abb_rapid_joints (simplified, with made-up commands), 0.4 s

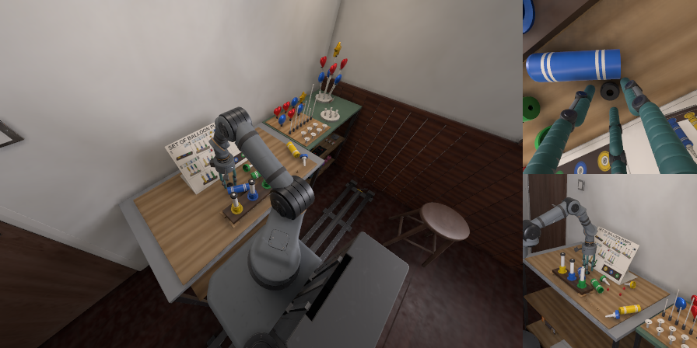R joints 64 -61 59 88 -10 37 -23, 546 -168 39, 0 0 -100, -18 98 0, 50. Torso joints 809. Base. Camera -6 115 848, 45 -44 -78, -70 -71 0
MoveAbsJ [64.4,-61.0,59.3,88.5,-9.9,37.2,-22.9], v10, fine, tool0;
g_MoveTo 49.8;
Set_torso [809.4];
Set_base [0.0,0.0,0.0];

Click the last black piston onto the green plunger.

MoveAbsJ [64.5,-61.0,61.4,88.2,-9.2,35.0,-22.3], v40, fine, tool0;
Set_base [0.0,0.1,0.0];
